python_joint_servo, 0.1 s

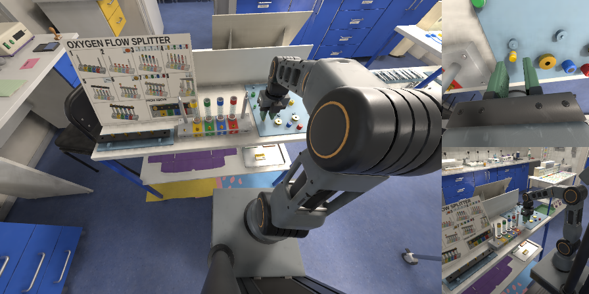R joints 4 2 114 0 63 -10, 426 -26 51, 1 0 -100, 10 -100 0, 26. Torso joints 302. Base. Camera 8 166 495, 52 -1 -86, -1 -100 0
arm.servo_j([0.071, 0.041, 1.995, -0.001, 1.100, -0.169])
arm.gripper.move(0.026)
torso.move(0.302)
base.move(0.000, 0.000, 0.000)

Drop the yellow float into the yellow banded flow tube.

arm.servo_j([0.070, 0.042, 2.001, -0.001, 1.092, -0.168])
